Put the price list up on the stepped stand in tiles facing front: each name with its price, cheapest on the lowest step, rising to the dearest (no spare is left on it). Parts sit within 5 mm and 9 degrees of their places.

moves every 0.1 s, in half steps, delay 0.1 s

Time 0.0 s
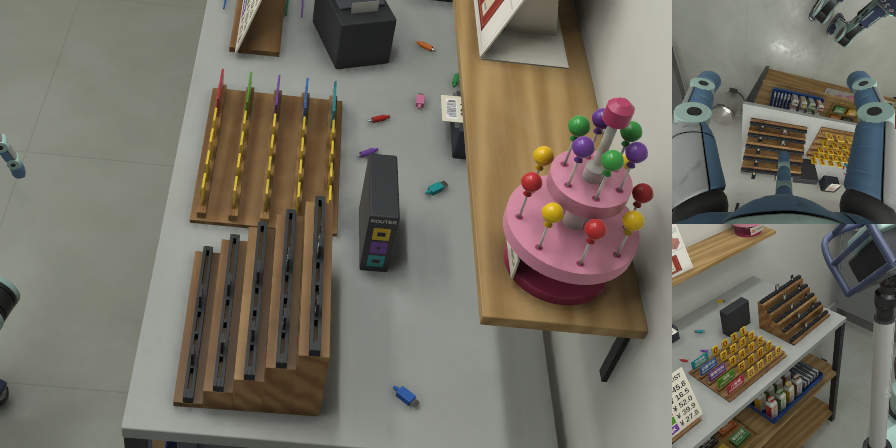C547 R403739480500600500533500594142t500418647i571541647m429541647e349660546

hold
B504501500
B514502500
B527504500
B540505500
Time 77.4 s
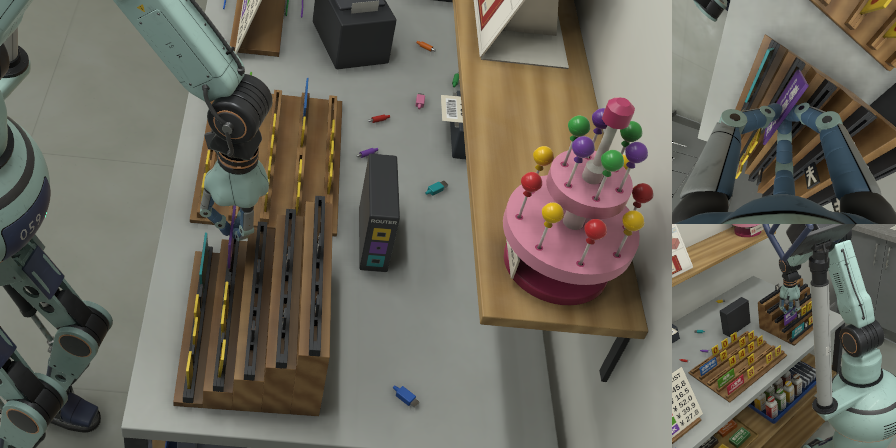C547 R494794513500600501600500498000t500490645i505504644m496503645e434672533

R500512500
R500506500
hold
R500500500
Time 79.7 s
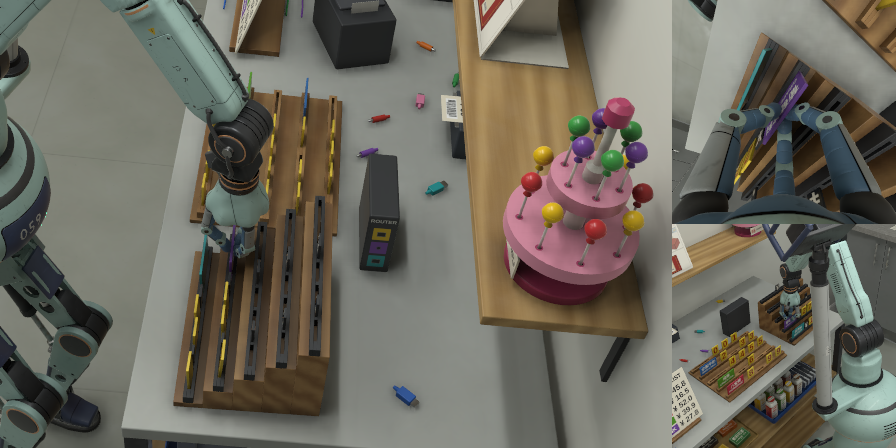C547 R494801513499600503600501499003t500487646i507505645m494504646e439676530

R500498500t500490500i510505500m489506500
R500494500t500487500i511506501m488506500
R500478500t500491500i510505501
R497460505t500498500i506503501m493503500
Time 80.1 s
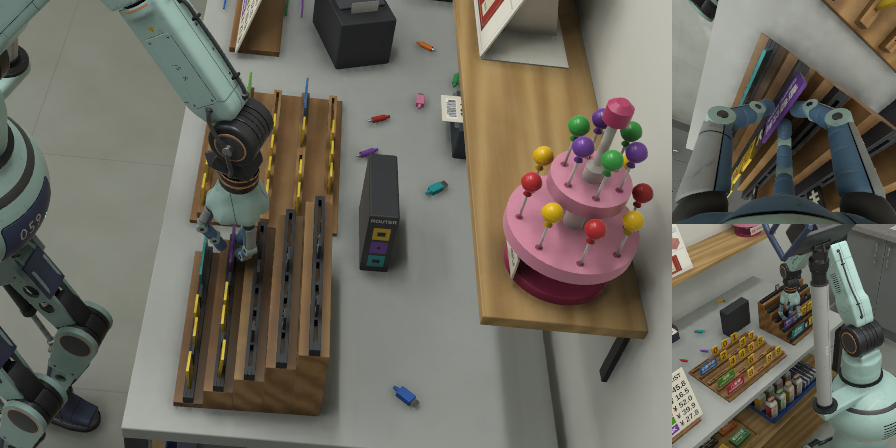C547 R494799513499600503600501499026t500476646i517510646m484510646e437675531

R489450532t500501501m497502501
R478454562498502501500
R469478586
R466506597498502501500
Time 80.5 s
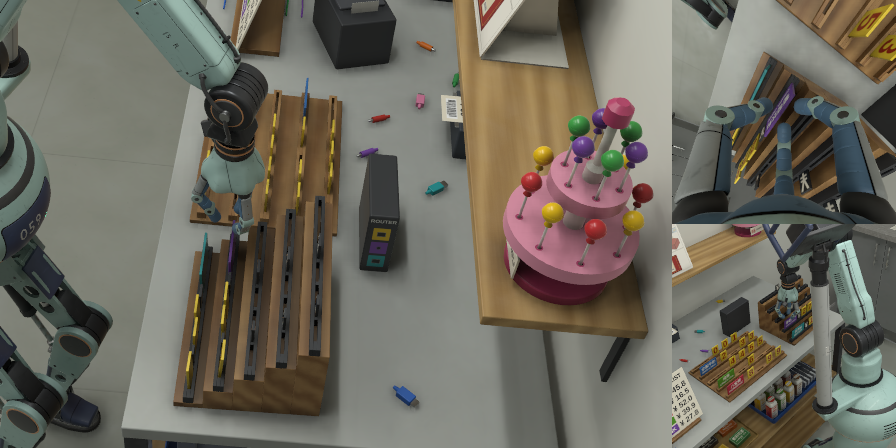C547 R490791524500600502600500498030t500477647i519511646m480512647e429669537

R463522604500502500500
R465524602500504500500
R464530598
R468536590500502500500
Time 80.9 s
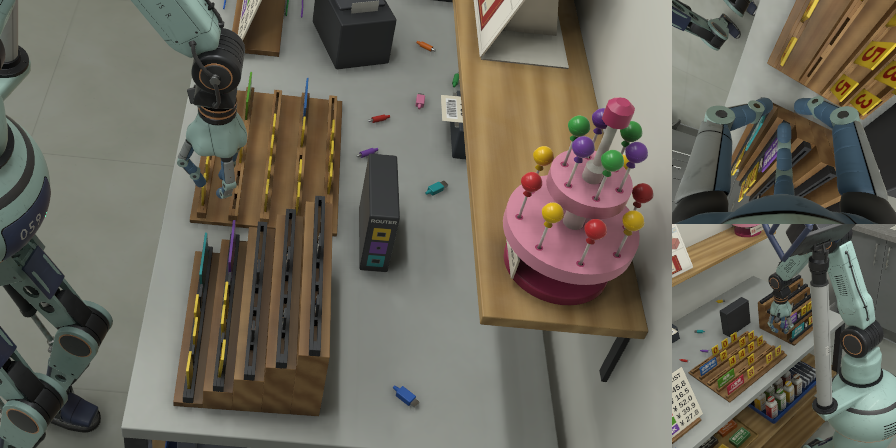C547 R482796546500600500600500496030t500477647i519511646m480512647e427667544

R480538560
R491534527
R498524507
R501512502
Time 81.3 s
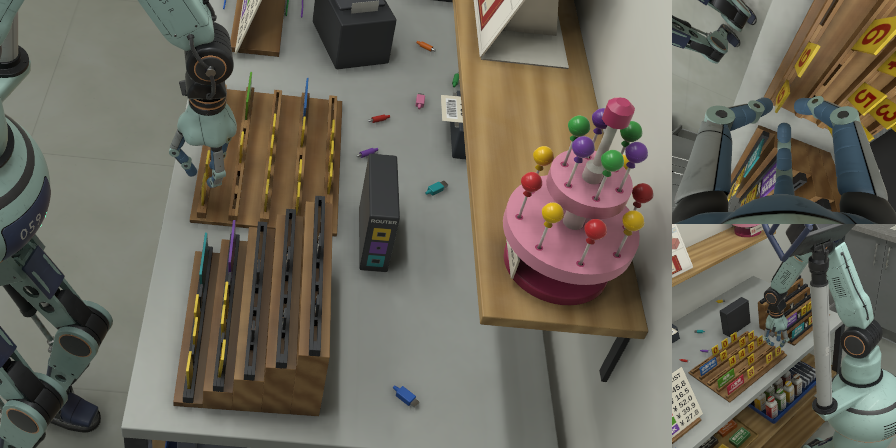C547 R479803554500600500600500496030t500477647i519511646m480512647e431669547

hold
R500502500
hold
hold
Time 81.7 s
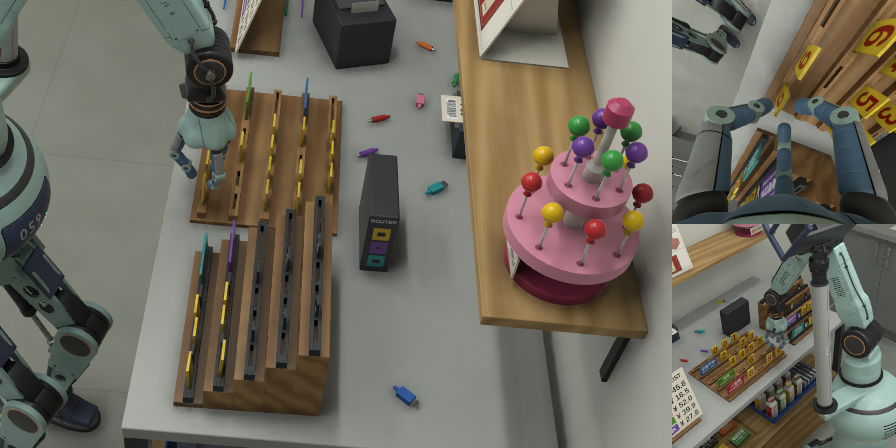C547 R479804554500600501600500496030t500477647i519511646m480512647e432669547

R500500500
hold
R500502500t500505500i496498501m505497500
R500510500
R498518501t500506500i496498500m505497500
R498524501t500506500i495497500m505497500
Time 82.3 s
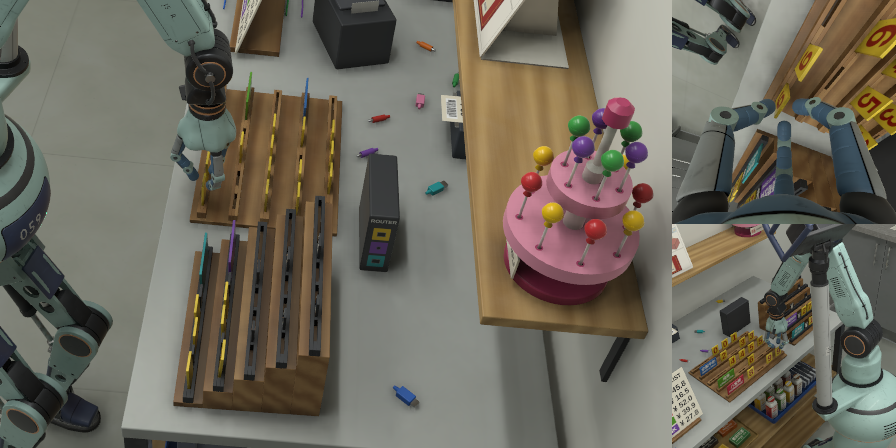C547 R479806554500600501600500496021t500481647i516509647m485509647e433670548

R500526500t500505500i495497500m505497500
R500520500t500505500i495497500m505497500
R500512500t500505500i495497500m505496500
R500506500t500505500i495497500m505496500
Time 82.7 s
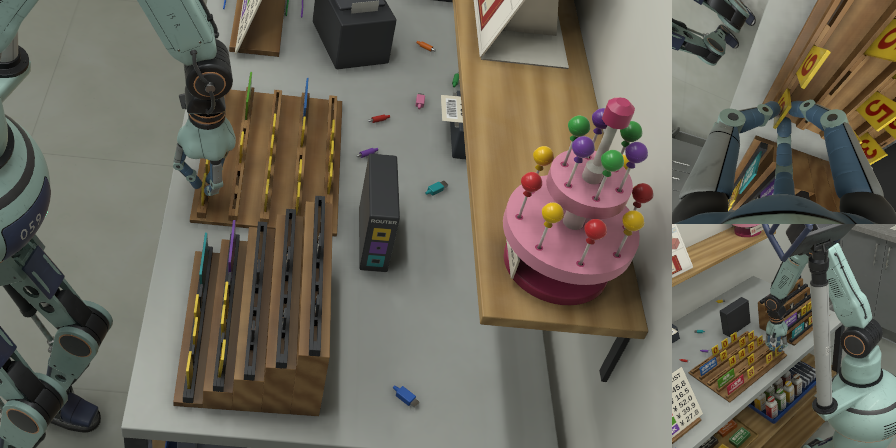C547 R479810555500600501600500496009t500488647i511506647m490506647e437672548

Rt500501499i495497499m505496499
Rt500500499i494496499m501499499
Rt500508496i492495495m509494494
Rt500519490i481488486m520488485
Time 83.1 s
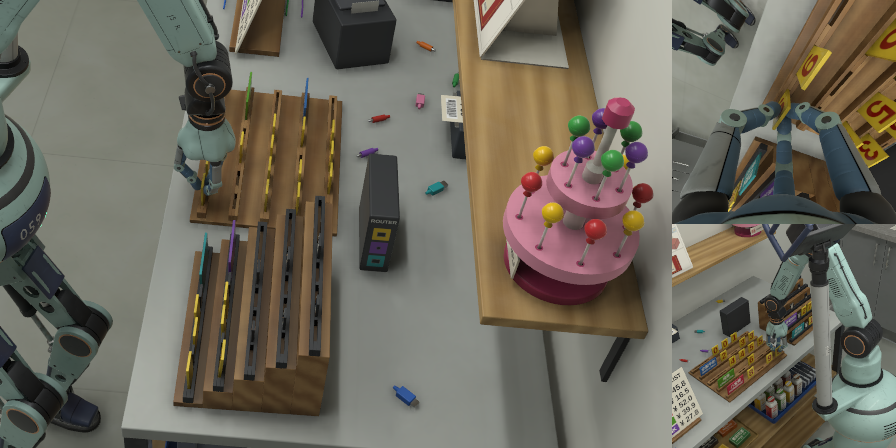C547 R479810555500600501600500496003t500488647i506504647m493505647e437672548

R500498500t500528482i472483474m530482473
R500494500t500529480i470481471m532480470
R500478500t500528481i471481472m531480471
R501460496t500527482i470481471m531481471
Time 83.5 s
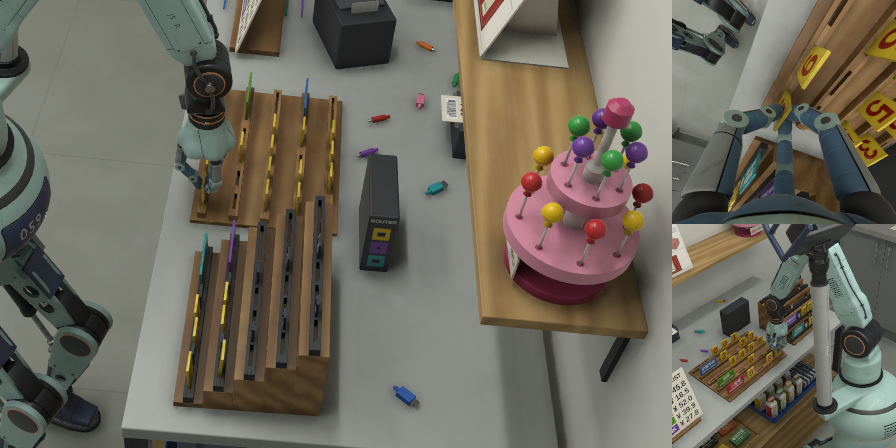C547 R479808555500600501600500496000t500491646i505504646m495504646e435671548

R503440482
R506428463
R506432436
R502448414
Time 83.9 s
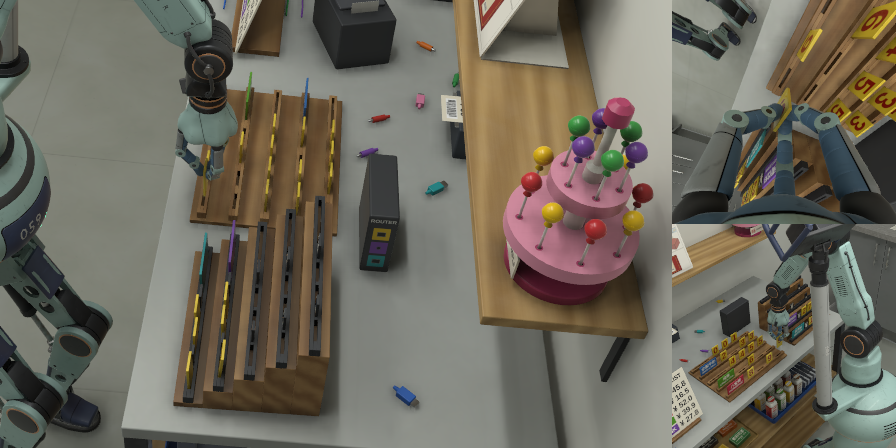C547 R480795547500600501600500496000t500491646i505504646m495504646e424665544

R496466401
R493476396498498501500
R490480395
R490482395
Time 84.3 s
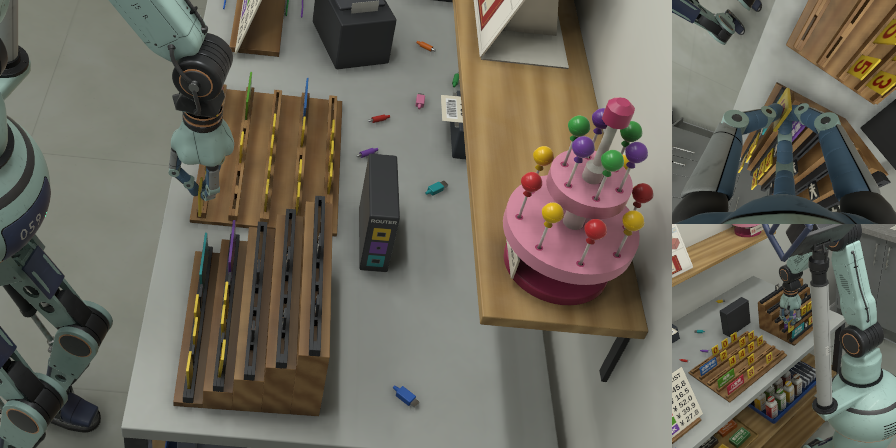C547 R479788525500600501600500496000t500491646i505504646m495504646e419664539

R497484397
R507484396
R521484398499498502500
R531484399
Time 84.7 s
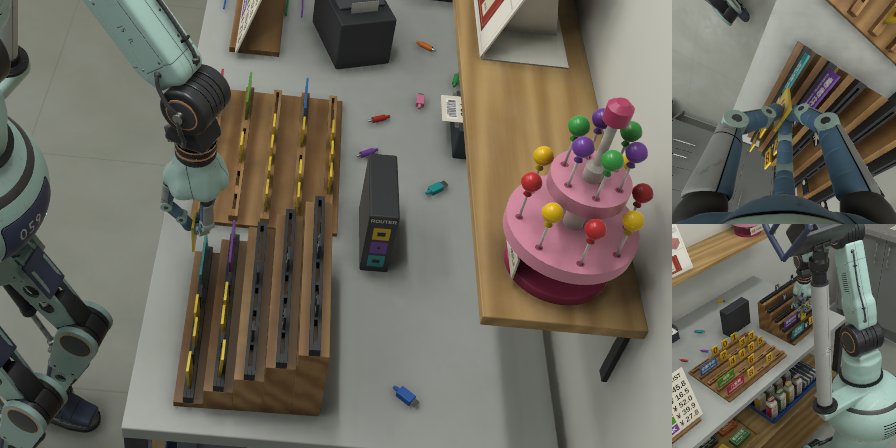C547 R480784503499600502600501497000t500491646i505504646m495504646e422666533

R543482404
R552482412
R559484416
R561484416
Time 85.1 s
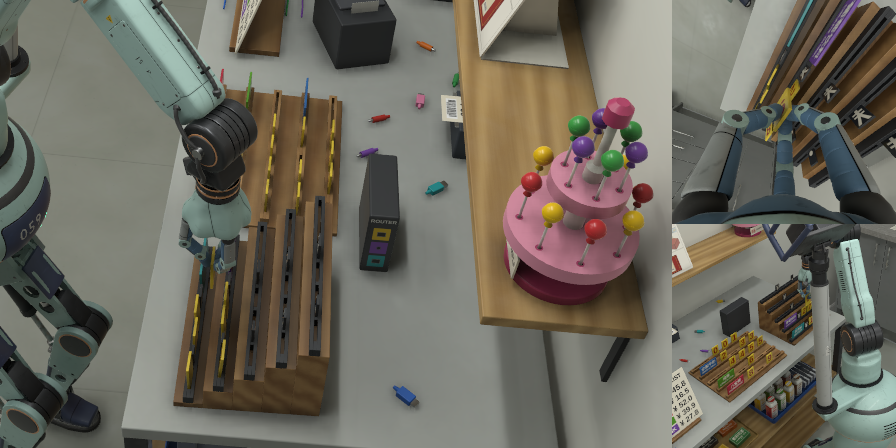C547 R491780483499600501600501497000t500491646i505504646m495504646e430672523

R558484412
R552490414499498498500
R539512424
R526532438
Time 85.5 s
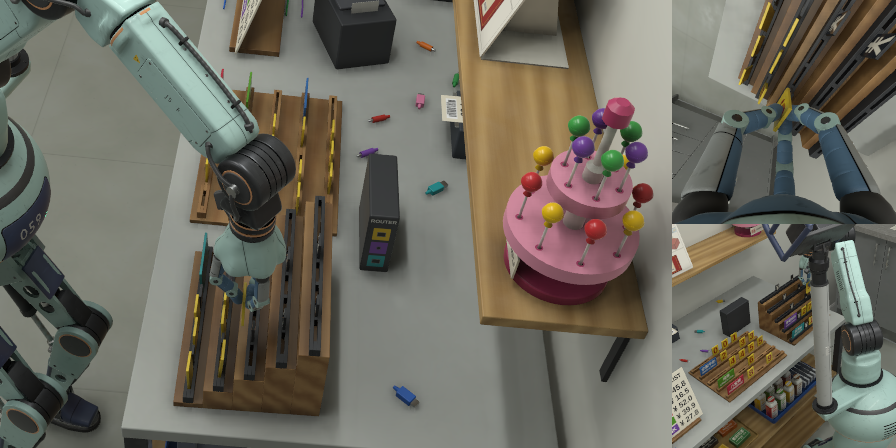C547 R502779465499600502600501498000t500491646i505504646m495504646e439683513

R513538465
R505530490
R500518500498500501500
R500510500
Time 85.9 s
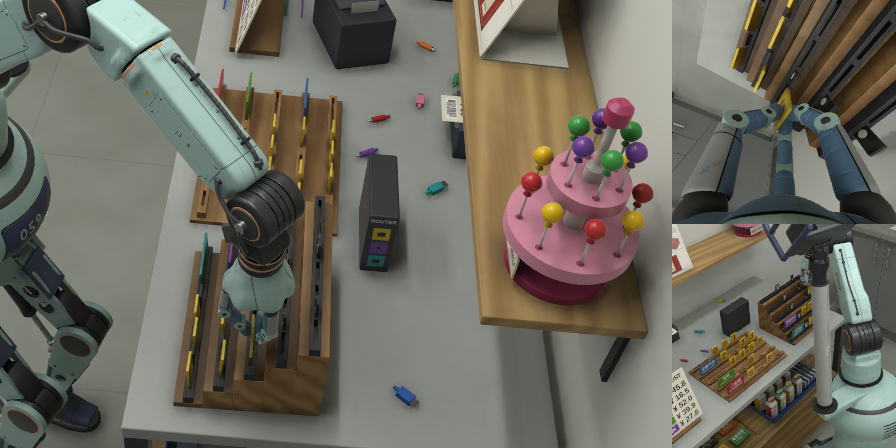C547 R504786460499600501600501498000t500491646i505504646m495504646e443688509

R500506500
hold
hold
hold
hold
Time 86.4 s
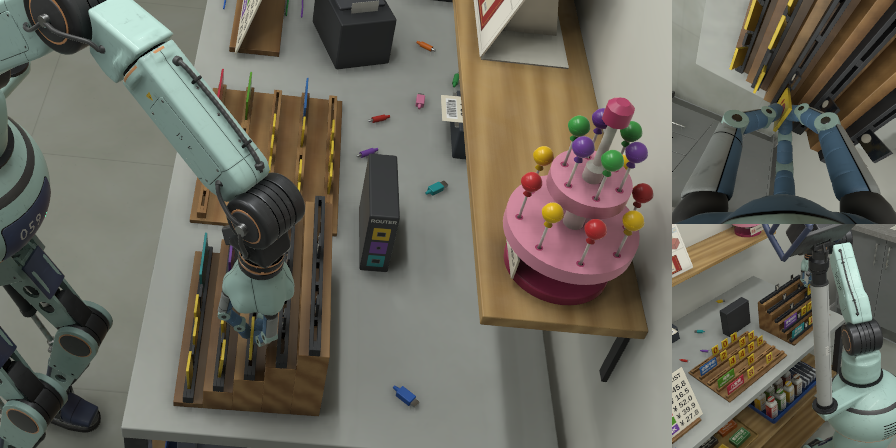C547 R504786460499600501600501498000t500491646i505504646m495504646e443688509

R501506502499502498500
R501510502501502498500
R501512502
R500514500
R500518500
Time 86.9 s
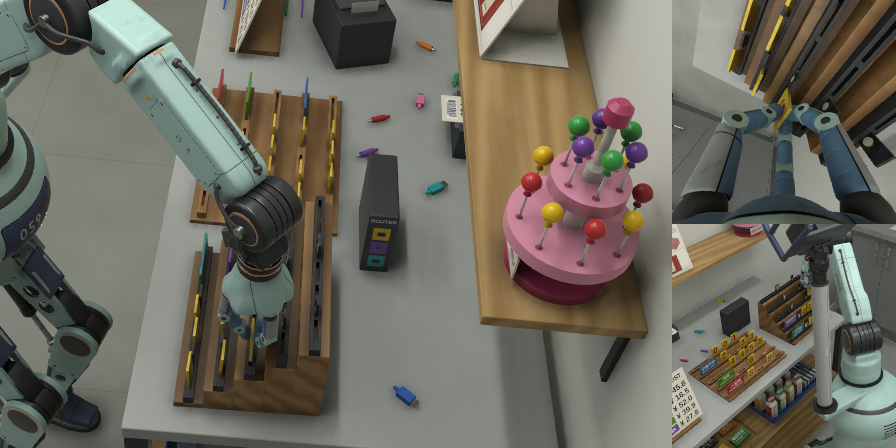C547 R504789460500600501600500497000t500491646i505504646m495504646e443689508

R500518500
R500516500
R500512500
R500506500
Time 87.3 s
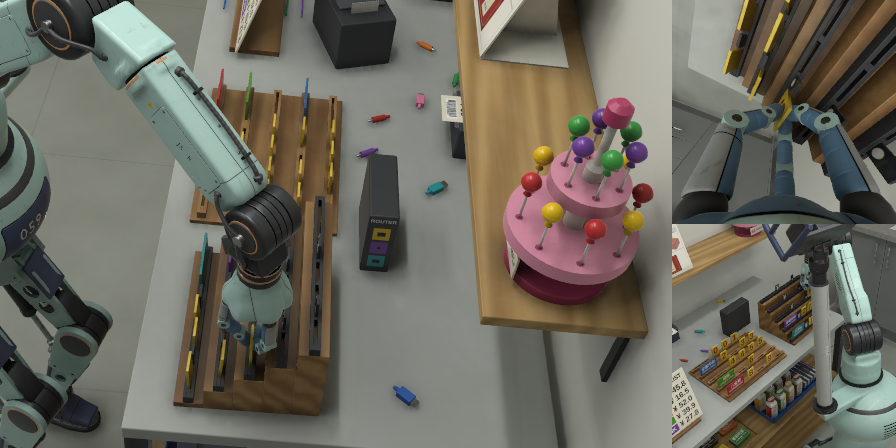C547 R504792460500600502600500497000t500491646i505504646m495504646e444690508

hold
hold
Rt500514492i483489487m517489487
R500498500t500500499i499500500m501500500
Rt500498500i502501500m498501500
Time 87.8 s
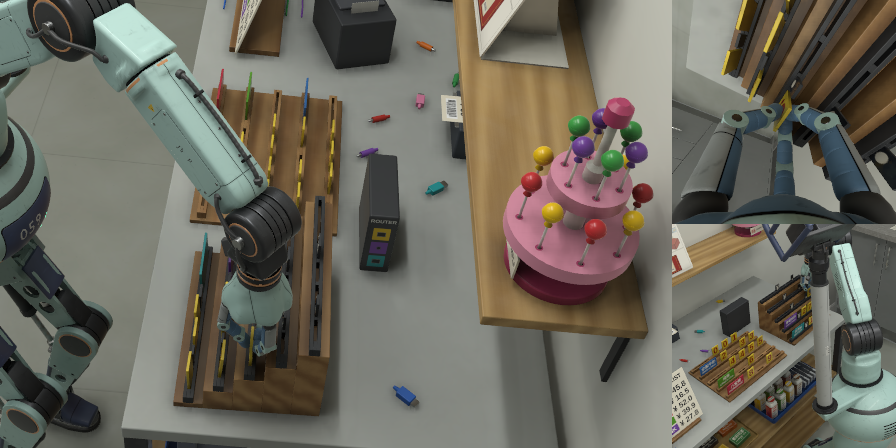C547 R504792460500600502600500497001t500490646i506505646m494505646e444690508

Rt500496500i503502500m497502500
R500498500t500490500i510505500m490505500
R500494500t500486500i512506500m488506500
R500478500t500491500
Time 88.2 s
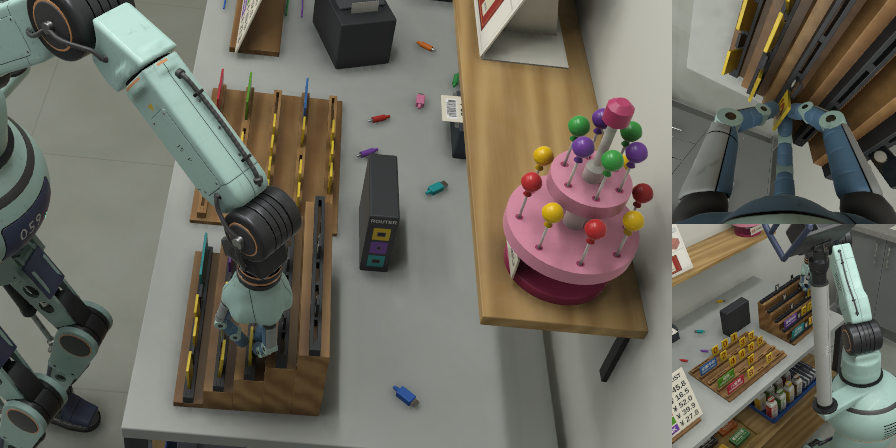C547 R504792460500600502600500497019t500480646i513509646m487509646e444690508

R499462504t500497500
R494450529i503501500
R488450558
R482470582m499500500
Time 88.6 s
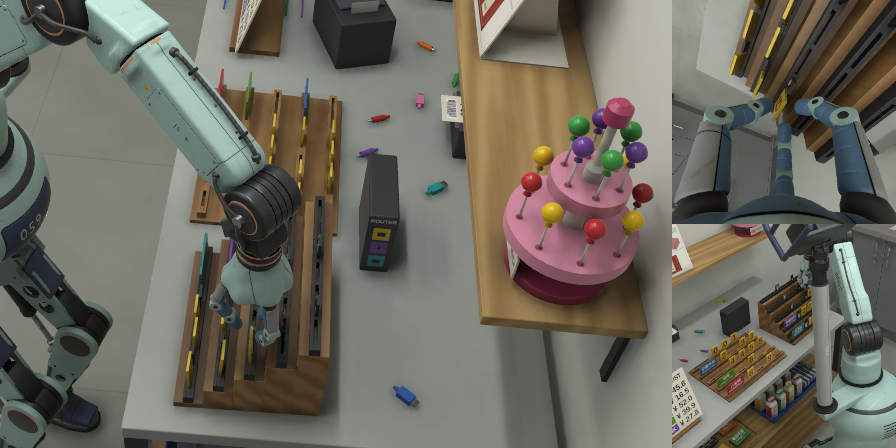C547 R503782466500600501600500497030t500477646i519512646m481512646e440683513

R478500596500502500500
R477514602
R478516604
R478518604
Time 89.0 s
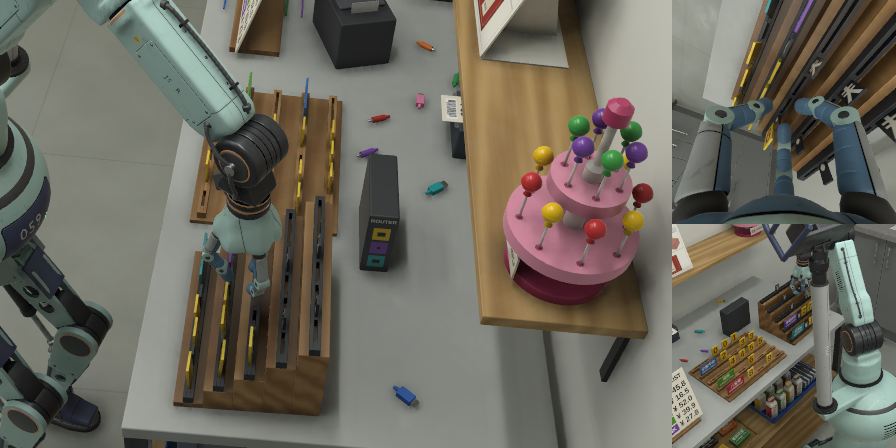C547 R498784488500600501600500497030t500477646i519512646m480512646e434674524

R477518602
R478518604
R478518604
R476518605
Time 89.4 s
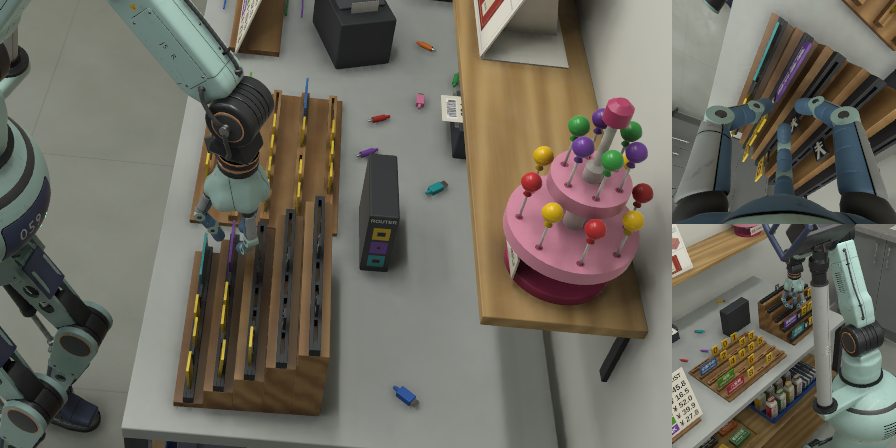C547 R493788511500600500600500497030t500477646i519512646m480512646e430670533

R476516603
R478516604
R478518604500502500500
R478518604
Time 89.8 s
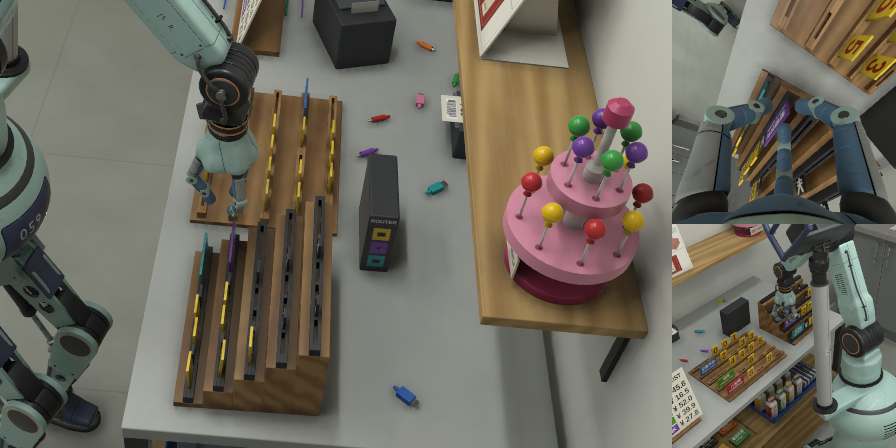C547 R488791533500600500600500496030t500477646i519512646m480512646e427667541

R478518604
R476518605
R476520605
R478524598
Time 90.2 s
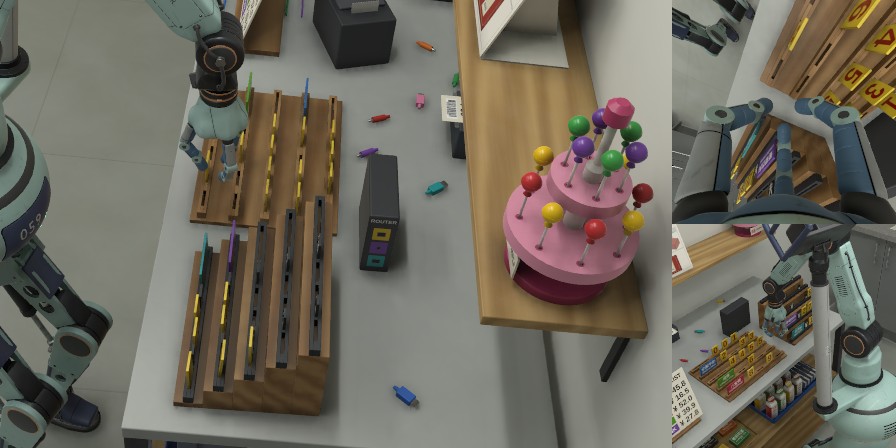C547 R483795556500600499600500496030t500477646i519512646m480512646e427667548

R482530589
R488534558
R495532524
R500522506
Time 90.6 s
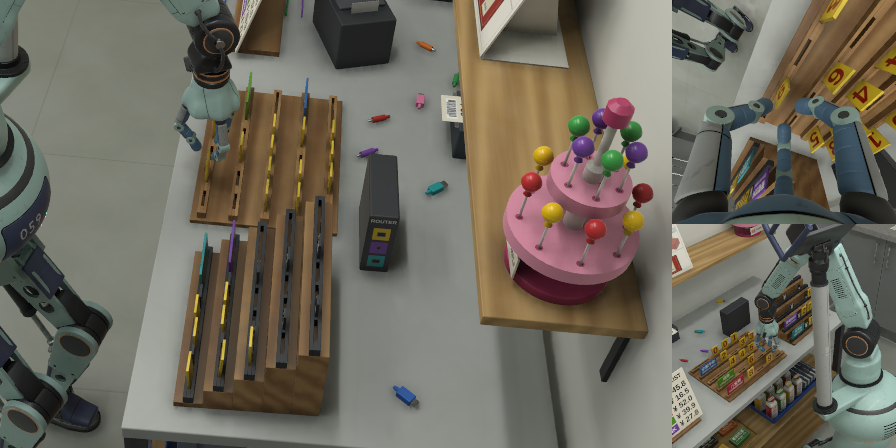C547 R480802569500600500600500496030t500477646i519512646m480512646e431669553

R501512502
R500506500
R500504500
hold
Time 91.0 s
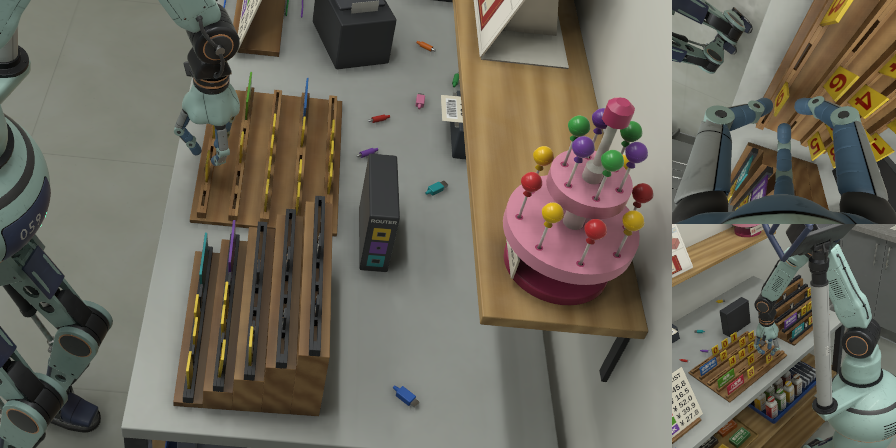C547 R480804569500600500600500496030t500477646i519512646m480512646e433670553

hold
hold
R498508501t500505500i497498500m503498500
R498520499
R499526498i497498500m503498500
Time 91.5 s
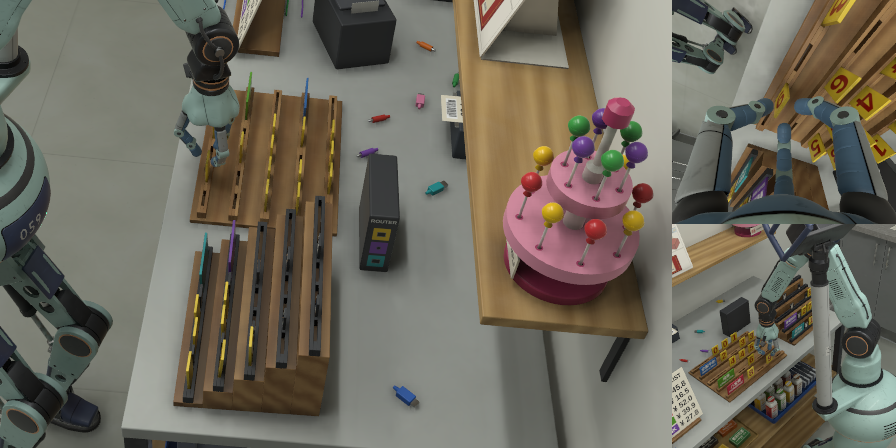C547 R479806569500600500600500496025t500480646i518511646m482511646e434671554

R500526500t500505500i496498500m504498500
R500520500i496498500m504498500
R500512500t500504500i496498500m504498500
Rt500505500i496497500m504497500
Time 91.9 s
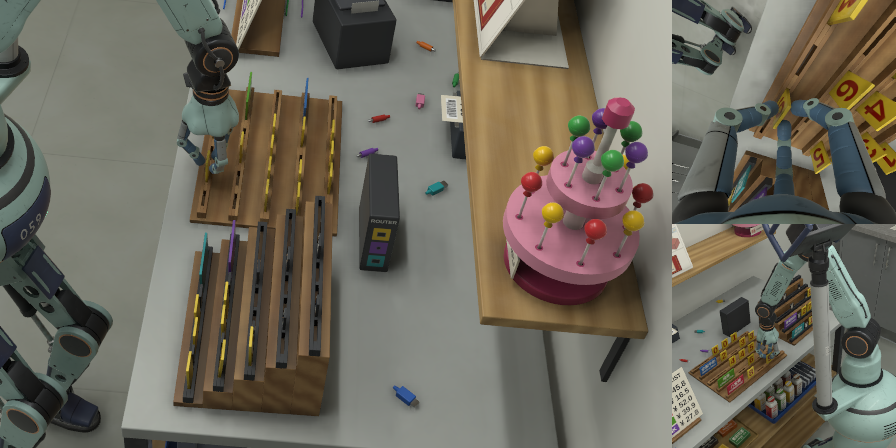C547 R480810569500600500600500496016t500485646i514508646m486509646e438673554

R500502500i496497500m504497500
Rt500505500i496497500m504497500
Rt500505500i496497500m504497500
Rt500499500i500499500m504497500
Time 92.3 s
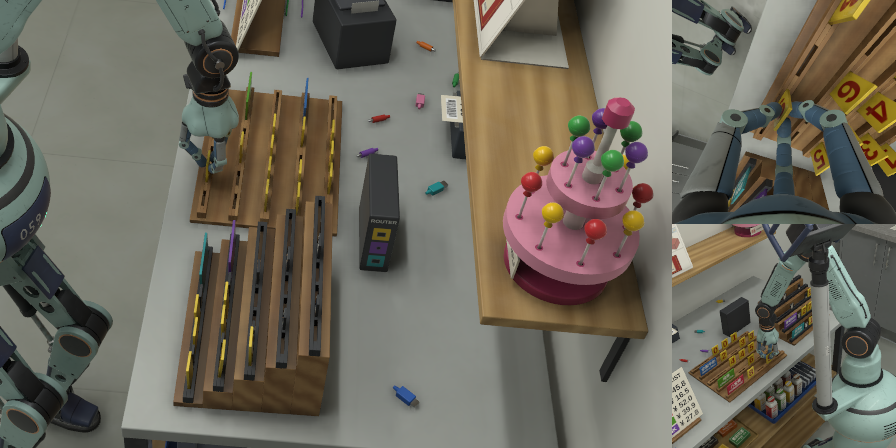C547 R480811569500600500600500496008t500489647i510506647m489506647e438673554

R500498500m505497500
R500494500t500499499i501500499m506496499
R499478498t500507497i493496496m506496496
R500458494t500519491i480489487m517489487
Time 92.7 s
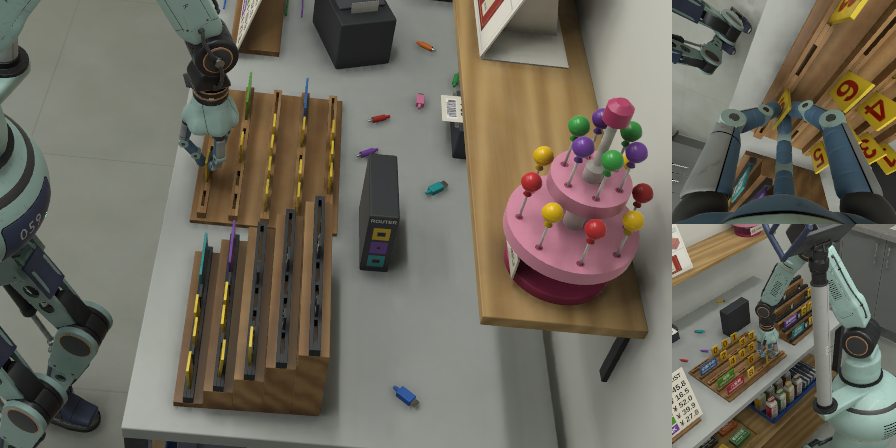C547 R480808569500600500600500496005t500487647i510506646m494504647e436672554

R504442470t500527483i470483476m526484475
R508436441501500502500t500528481i471482474m529481472
R505448415i471482473
R500464398t500526482m529482472
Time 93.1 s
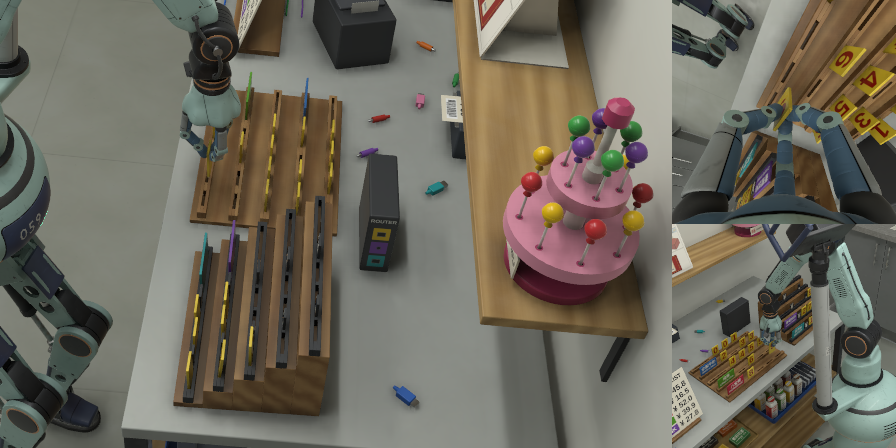C547 R481796557500600501600500496000t500491646i505505644m495504645e426666548

R493474390
R489476391498498501500i472482474
R491476388
R497476390
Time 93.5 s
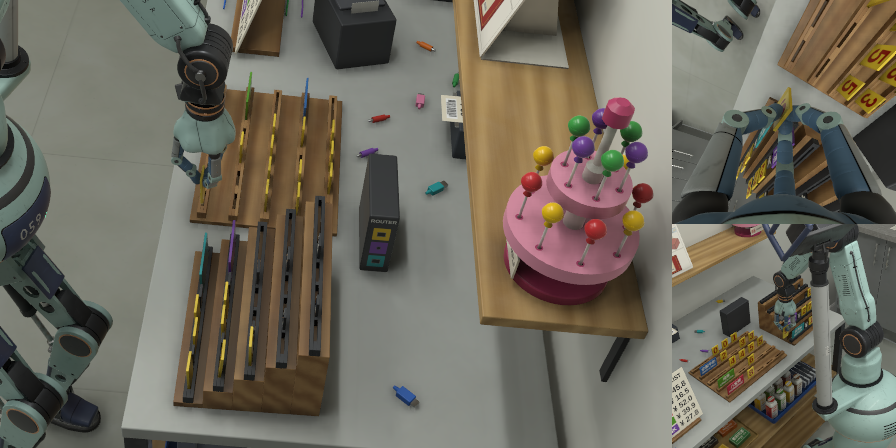C547 R479790534500600501600500497000t500491646i505505644m495504645e421664541

R510476389
R523476393
R538476395498498501500
R551476402
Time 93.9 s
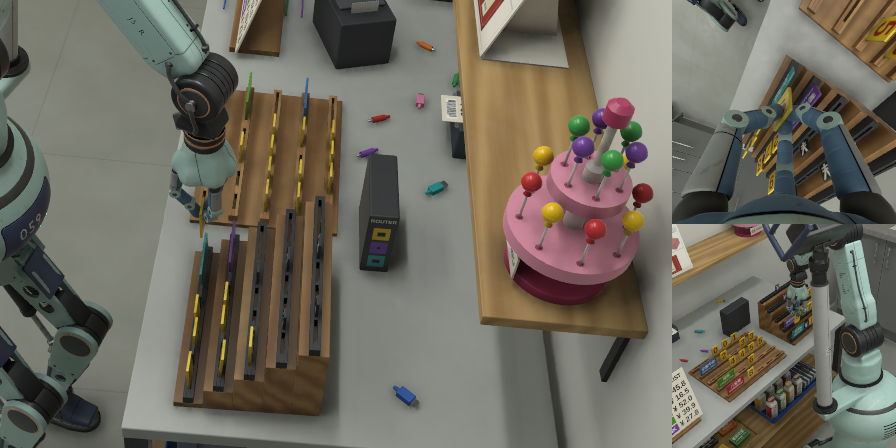C547 R483785511500600501600500497000t500491646i505505644m495504645e423666535

R559476408
R563476409
R562478411
R558482412
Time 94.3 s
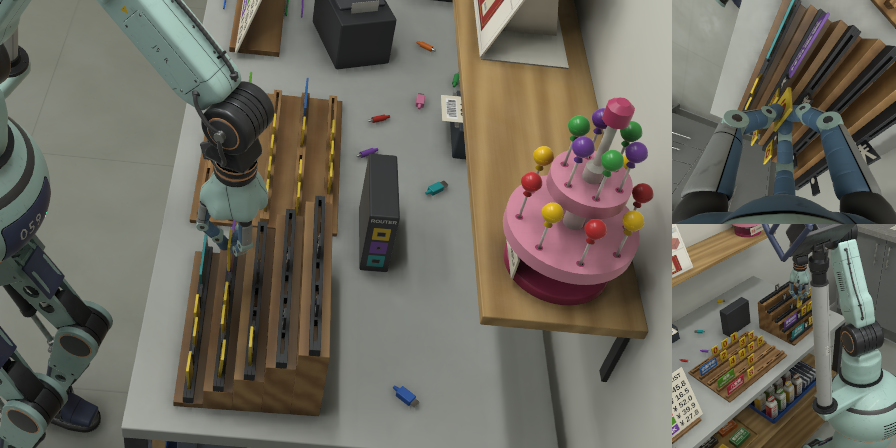C547 R497780491499600501600501498000t500491646i505505644m495504645e432673526

R545504418
R531526428
R517534458498498501500
R504530486
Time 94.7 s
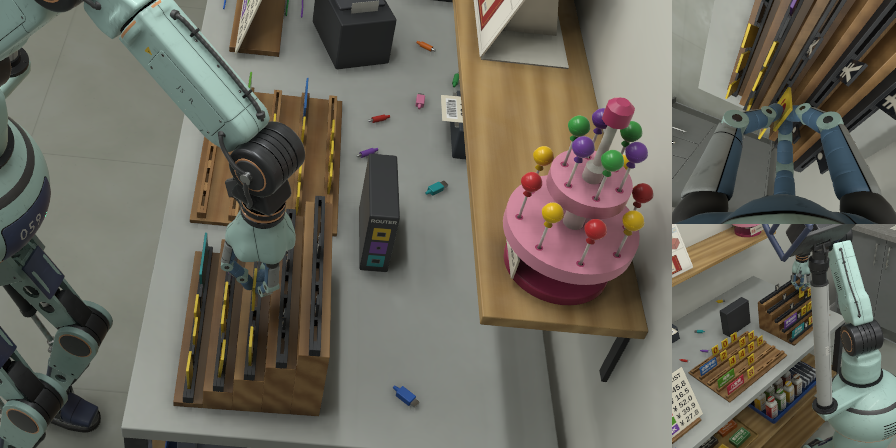C547 R504783476499600501600501498000t500491646i505505644m495504645e440681518

R500522500
R501512502
R501506502
hold
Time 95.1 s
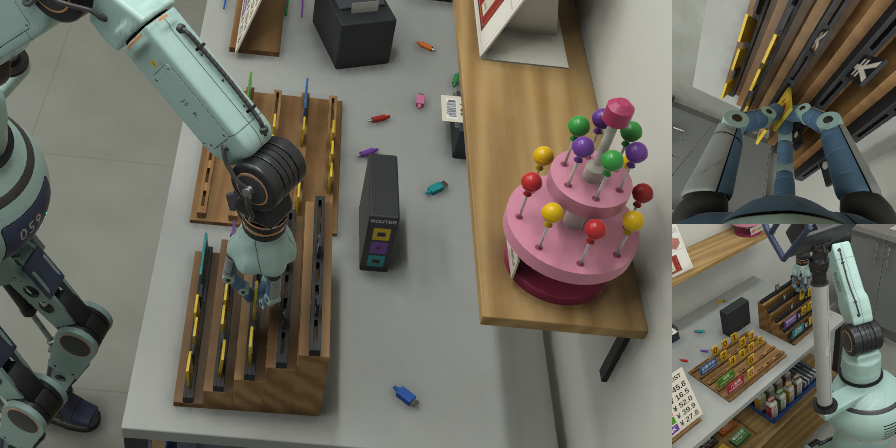C547 R504786476499600501600501498000t500491646i505505644m495504645e441682517

R500500500
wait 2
R500504500498500499500
R501510502496500499500
R501512502
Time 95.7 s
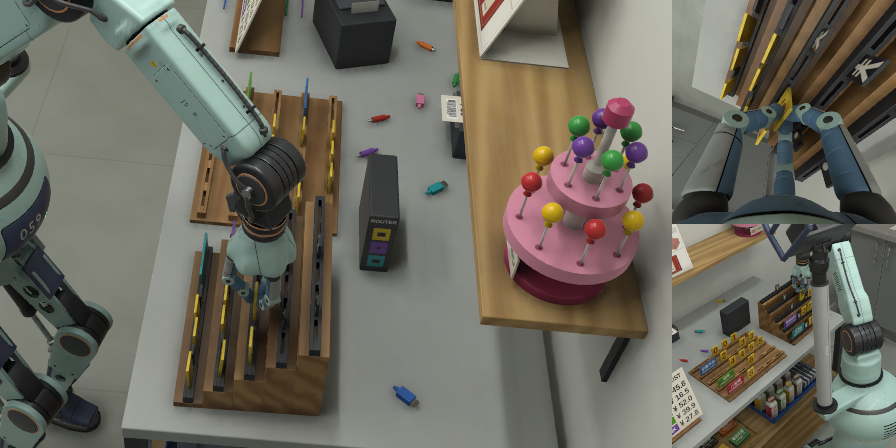C547 R504787476499600499600501498000t500491646i505505644m495504645e441682517

R500514500
R499518498
R498518501
R500516500
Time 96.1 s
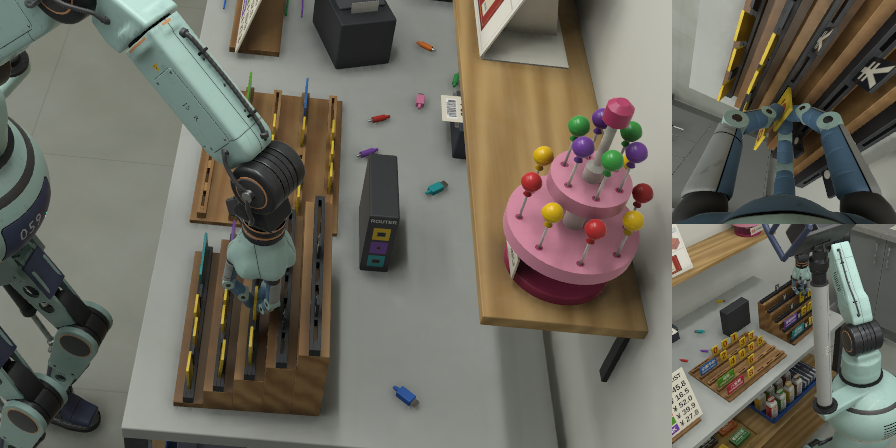C547 R504790476499600499600501498000t500491646i505505644m495504645e442683517

R500512500
hold
hold
hold
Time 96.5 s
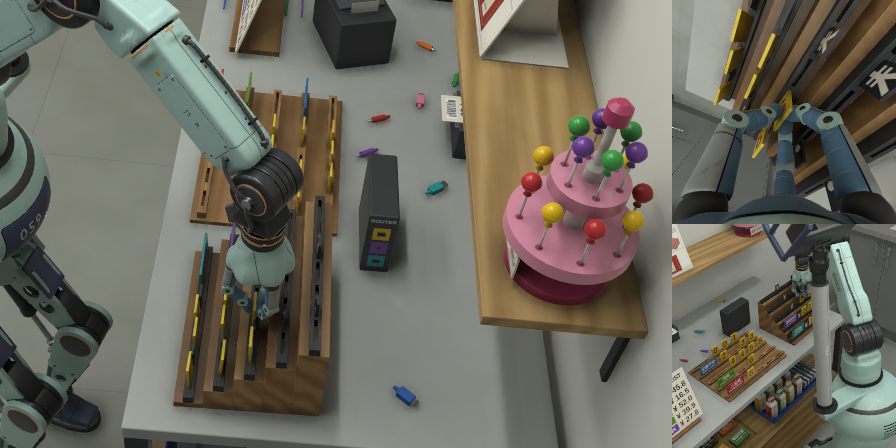C547 R504792476499600499600501498000t500491646i505505644m495504645e443684517

Rt500514492i484490489m516490488
R500498500t500501500i499500500m501500500
Rt500498500i502501500m498501500
Rt500496500i503502500m497502500
R500498500t500490499i509504500m490505499
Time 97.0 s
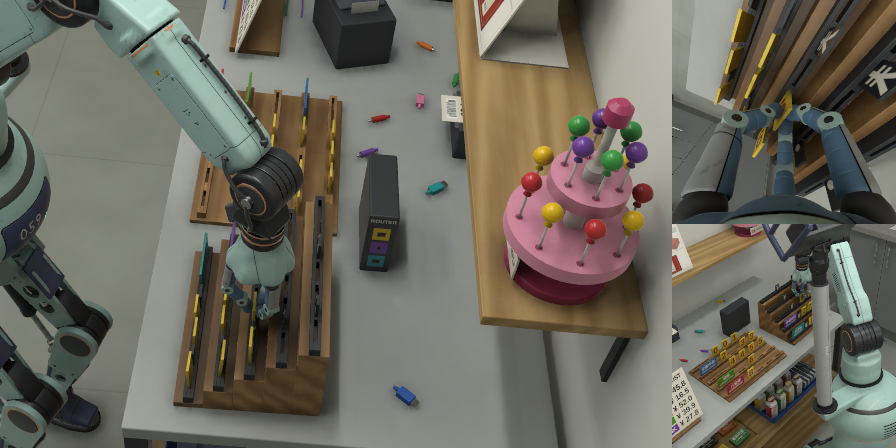C547 R504792476499600499600501498004t500488647i507506645m493506646e443684517

R500494500t500487499i511505501m488505500
R500478500t500491500i510504501
R501460504m493503501
R502446529t500500501i503501501
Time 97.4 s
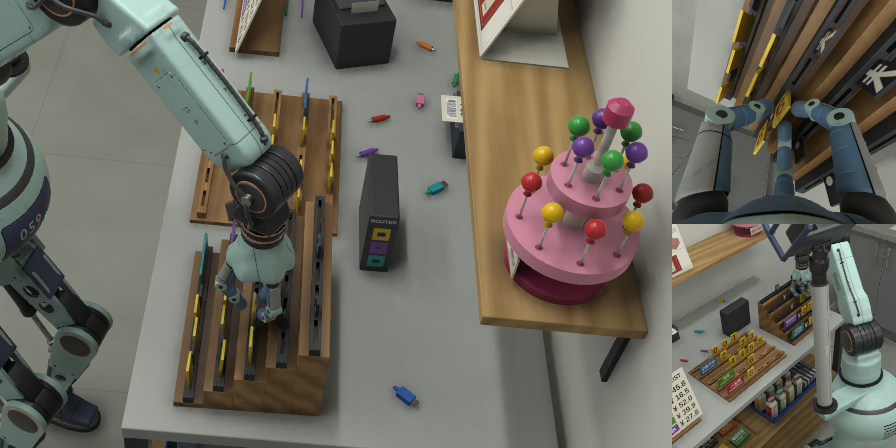C547 R504789476499600499600501498027t500477646i517511646m483511646e441682518

R502444558
R493468583500502500500
R486492602i501500500
R479504608
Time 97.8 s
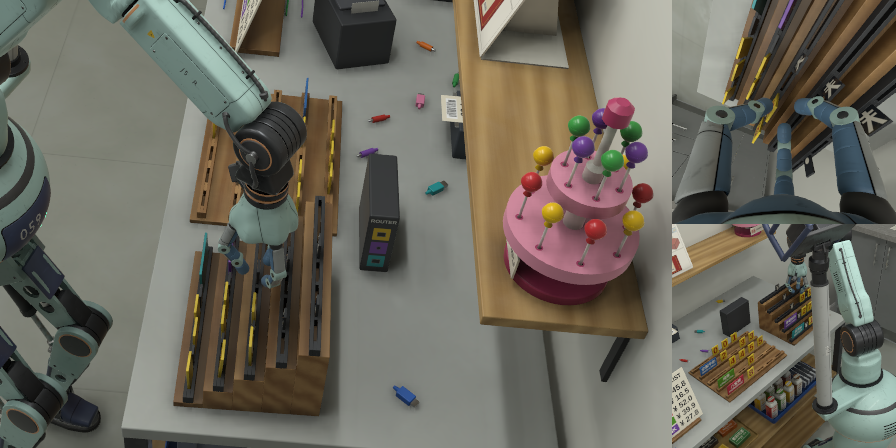C547 R503780490500600498600500498030t500477647i519512647m480512646e435674527

R479508606
R489508605502502499500
R502508608
R523508602504500501500
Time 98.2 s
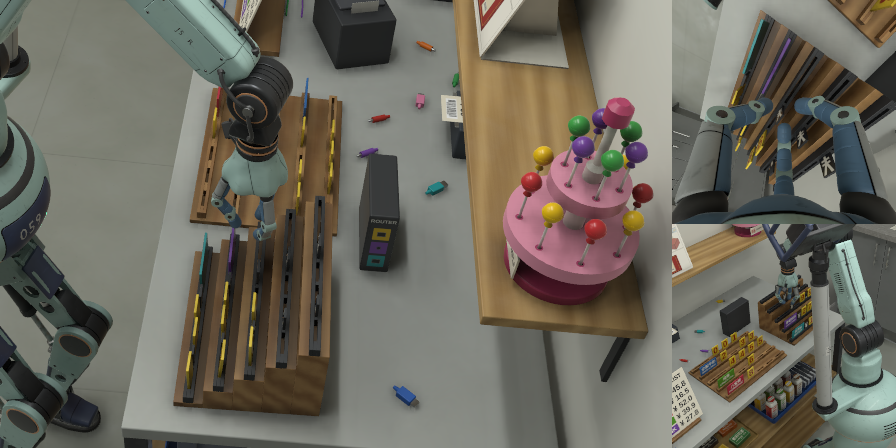C547 R500782513500600498600500497030t500477647i520511646m480512646e431670536

R541510600
R555514590502502499500
R562518586
R560530585
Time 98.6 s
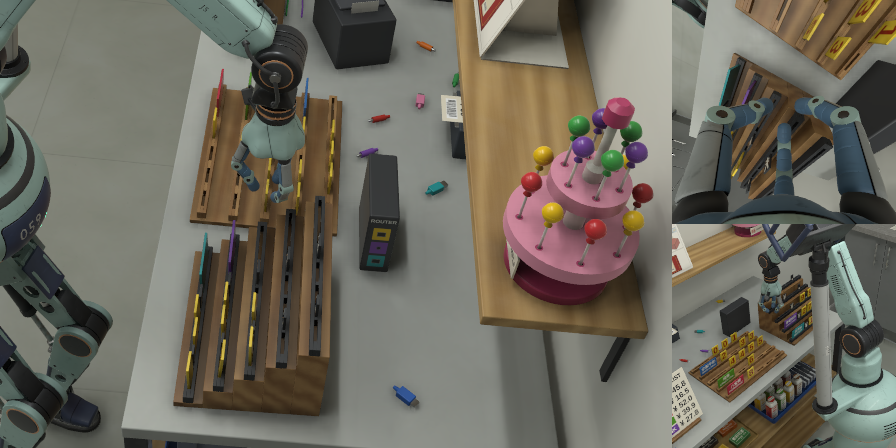C547 R510784534500600499600500496030t500477647i520511646m480512646e439674542

R552542581504500499500
R539562570
R523574552
R511564530
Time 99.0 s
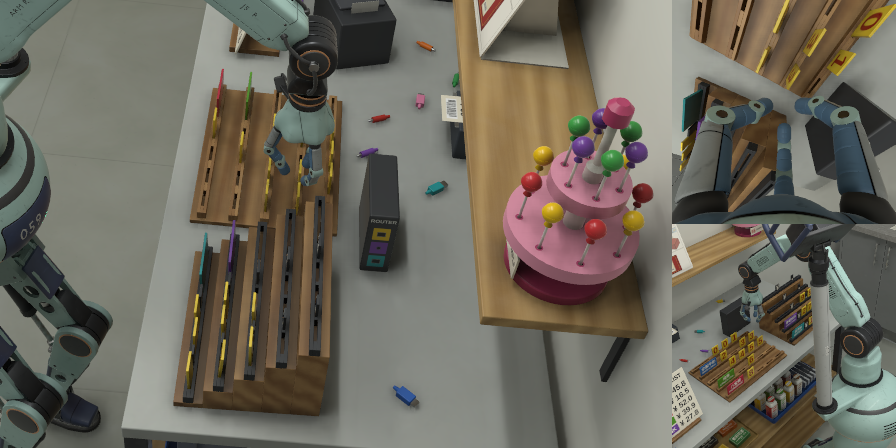C547 R519795550499600500600501496030t500477647i520511646m480512646e450683547

R503546512
R498526501
R499512498
R500504500500502500500
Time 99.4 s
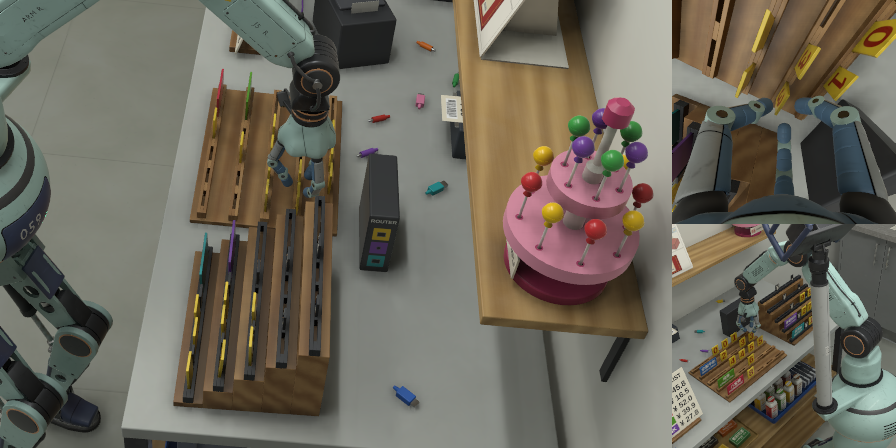C547 R520804553500600500600500496030t500477647i520511646m480512646e454686548

hold
hold
hold
R500510500t500505500i496498500m504497500
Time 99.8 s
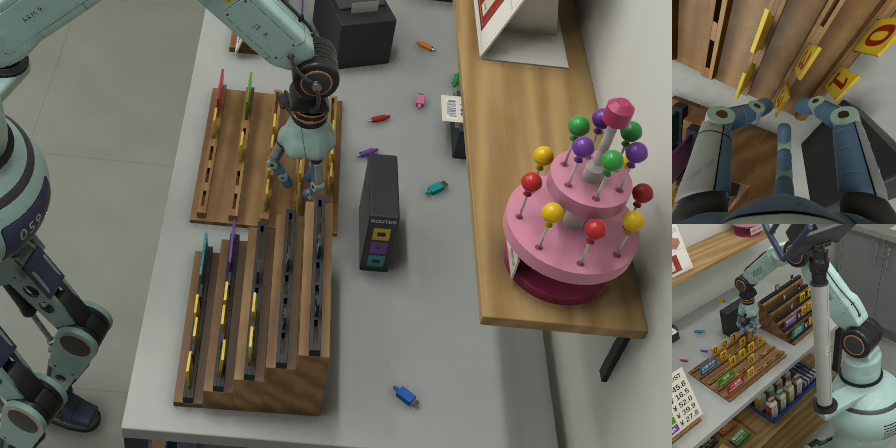C547 R520804553500600500600500495030t500477647i520511646m480512646e454686548

R500522500
R500526500t500505500i496498500
R500526500t500505500i496497500m504497500
R500520500t500505500i496497500m504498500
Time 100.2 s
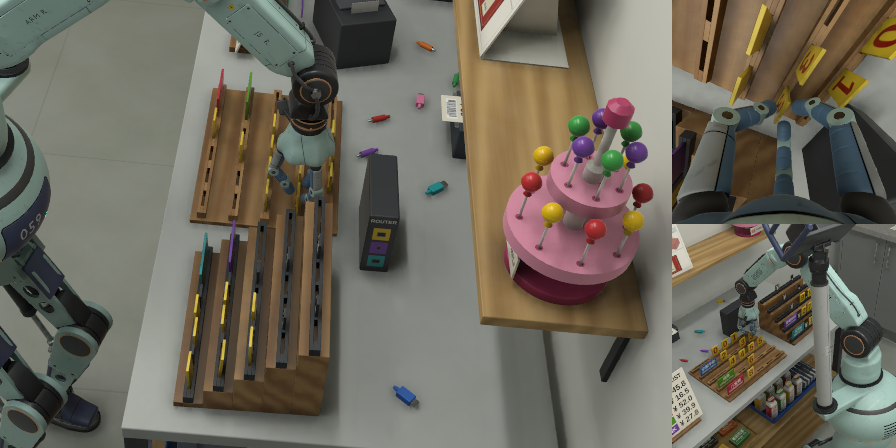C547 R520809553500600500600500495020t500483647i516509647m484509646e456689548

R500514500t500505500i496497500m504498500
Rt500505500i495498500m504498500
Rt500505500i495498500m504498500
Rt500505500i495498500m504497500
